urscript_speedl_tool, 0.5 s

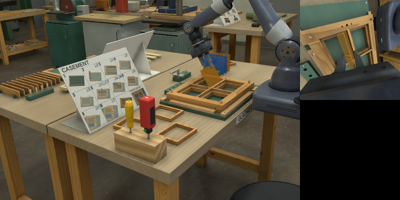R 282 504 1671, 38 88 -28, 70 -47 -53, 27. Base. Camera 642, -2 38 93, 100 4 0

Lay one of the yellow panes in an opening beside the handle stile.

speedl(in_tool([-0.001, -0.046, 0.016, 0.00, 0.00, 0.00]), a=5)
rq_move(194)
set_base([0.000, 0.000, 0.000])
